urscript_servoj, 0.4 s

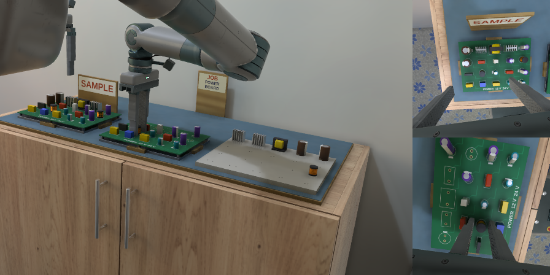R joints 63 21 -81 97 65 -92 -11, 567 -44 44, 0 0 -100, -100 10 0, 33. L joints 66 44 -63 100 74 -102 50, 617 284 168, 0 0 -100, 0 -100 0, 128. Torso joints 775. Base. Camera -573 -622 446, 90 30 -31, 33 -94 8
servoj([1.1001, 0.3606, -1.4109, 1.6895, 1.1333, -1.6024, -0.1862]) # right
rq_move(189) # right
servoj([1.1471, 0.7690, -1.0992, 1.7403, 1.2958, -1.7777, 0.8707]) # left
rq_move(0) # left
set_torso([0.775])
set_base([0.000, 0.000, 0.0000])

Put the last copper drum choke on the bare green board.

servoj([1.1138, 0.3623, -1.4020, 1.7061, 1.1482, -1.6205, -0.1755]) # right
servoj([1.1471, 0.7693, -1.0990, 1.7413, 1.2960, -1.7780, 0.8712]) # left
set_base([0.000, 0.000, 0.0003])
